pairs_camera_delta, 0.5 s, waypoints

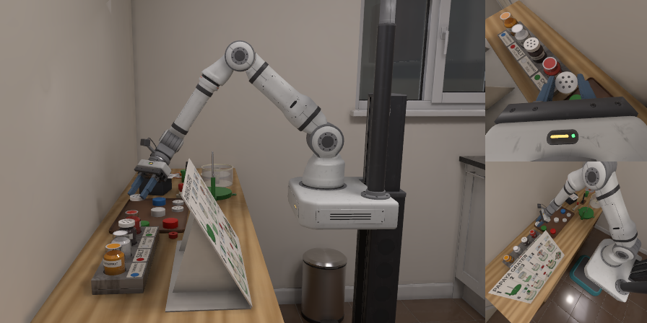R -336 103 1405, -40 77 -49, -84 -10 53, 44. Base. Camera 513, 1 -98 -19

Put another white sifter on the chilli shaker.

position x=+1 y=+21 z=-75 rotation rx=+0.0 ry=-3.3 rz=-0.7 grip=-10 | base forward=+0 left=+0 turn_left=+0.0
